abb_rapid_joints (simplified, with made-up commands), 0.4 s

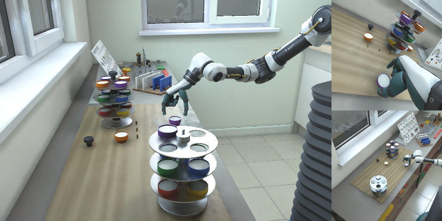R joints 7 47 101 27 -69 52, 489 -491 71, 12 14 -98, 78 -63 0, 48, tips 15 4 125, 15 89 126, 6 44 74, -10 41 66, -21 39 59. Torso joints 316. Base. Camera 1083 428 504, -48 -80 -36, -85 52 -1
MoveAbsJ [7.0,47.2,100.8,26.7,-68.8,52.4], v10, fine, tool0;
g_MoveTo 47.6;
Set_thumb [15.1,3.8,124.5];
Set_index [14.7,89.1,125.6];
Set_middle [6.0,43.6,74.1];
Set_ring [-10.2,40.6,65.7];
Set_little [-21.3,39.4,59.3];
Set_torso [315.6];
Set_base [0.0,0.0,0.0];

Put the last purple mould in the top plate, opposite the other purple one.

MoveAbsJ [6.0,45.8,98.7,24.9,-66.7,51.8], v60, fine, tool0;
g_MoveTo 39.5;
Set_thumb [15.1,9.6,124.6];
Set_index [14.7,83.0,125.6];
Set_middle [6.0,43.6,74.2];
Set_ring [-10.3,40.4,65.1];
Set_little [-20.9,39.4,59.4];
Set_base [0.0,0.1,0.0];
